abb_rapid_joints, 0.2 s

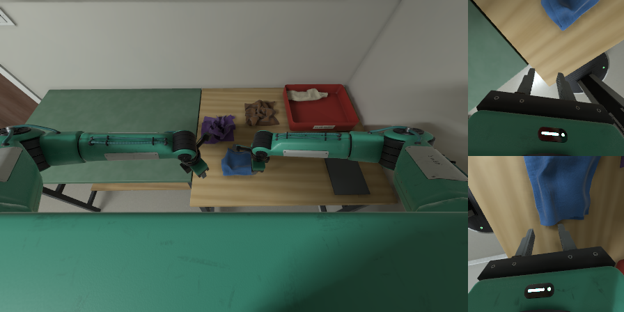R joints 58 31 -98 100 53 -68 -12, 489 -87 84, 9 6 -99, 100 0 9, 48. L joints 61 41 -97 116 55 -74 34, 438 139 144, 6 -5 -100, -73 -69 -1, 44. Torso joints 820. Base. Head 0 60. Camera 123 0 814, 50 0 -87, 0 -100 0
T_ROB_R: MoveAbsJ [58.1,30.7,-97.7,100.4,52.8,-68.5,-12.1], vmax, fine, tool0;
T_ROB_R: g_MoveTo 47.6;
T_ROB_L: MoveAbsJ [61.1,41.3,-97.5,116.3,54.5,-73.6,34.4], vmax, fine, tool0;
T_ROB_L: g_MoveTo 44.3;
Set_torso [820.4];
Set_base [0.0,0.0,0.0];
Set_head [-0.1,59.9];

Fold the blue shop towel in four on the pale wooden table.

T_ROB_R: MoveAbsJ [57.5,30.6,-97.4,99.5,53.2,-67.2,-12.8], vmax, fine, tool0;
T_ROB_L: MoveAbsJ [61.5,38.4,-98.7,113.3,54.3,-71.7,26.9], vmax, fine, tool0;
Set_base [-0.1,0.0,0.0];
Set_head [0.0,60.0];
